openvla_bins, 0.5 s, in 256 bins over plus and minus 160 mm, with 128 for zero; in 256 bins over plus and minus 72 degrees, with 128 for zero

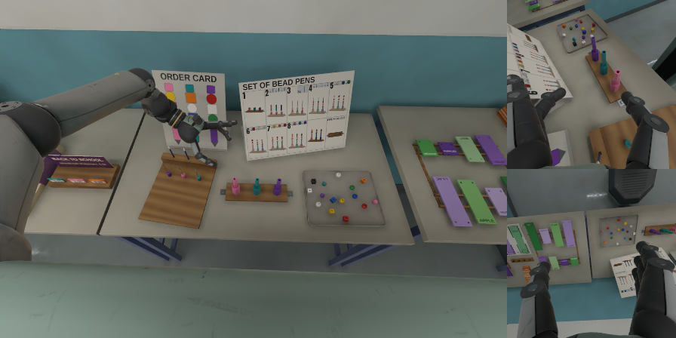R 512 -98 324, 0 52 85, -100 -3 2, 126, tips 0 -75 145, 23 74 147, 0 74 147, -23 74 147. L -113 -68 744, 76 54 37, -45 84 -29, 86, tips 0 56 146, 23 -100 132, 0 -48 147, -23 -102 129. Base. Head 2 59. Camera 763, 0 -52 -86

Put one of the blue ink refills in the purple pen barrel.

128 128 128 128 128 128 255 128 128 128 128 128 128 128 128 128 128 128 128 68 111 152 152 99 164 101 128 118 128 128 128 128 128 142 128 128 128 128 128 128 128 128 128
